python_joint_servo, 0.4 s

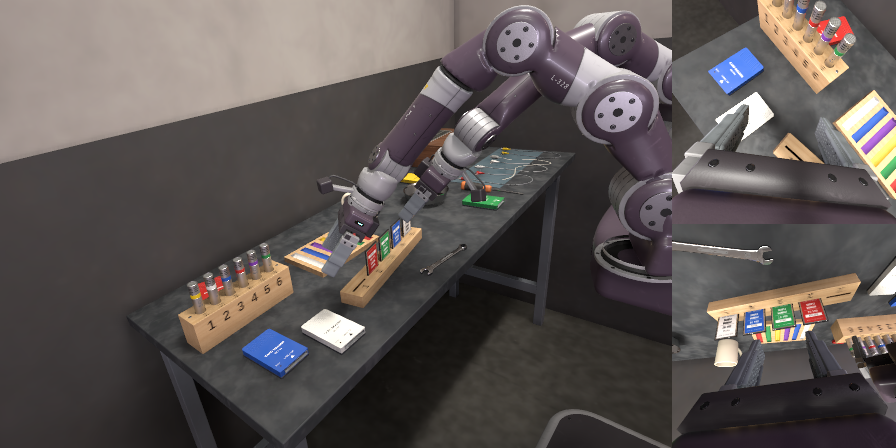R joints -53 35 13 78 -46 34 76, 481 216 168, 60 12 -79, -20 98 0, 59. L joints 21 28 12 99 -64 15 -97, 536 431 136, 43 42 -80, 70 -72 0, 94. Torso joints 686. Base. Camera -2 913 531, 66 -63 -41, -72 -68 -12
right.servo_j([-0.920, 0.602, 0.223, 1.357, -0.810, 0.586, 1.321])
right.gripper.move(0.059)
left.servo_j([0.371, 0.490, 0.208, 1.729, -1.125, 0.262, -1.700])
left.gripper.move(0.094)
torso.move(0.686)
base.move(0.000, 0.000, 0.000)

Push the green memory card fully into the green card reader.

right.servo_j([-0.888, 0.699, 0.217, 1.273, -0.814, 0.562, 1.312])
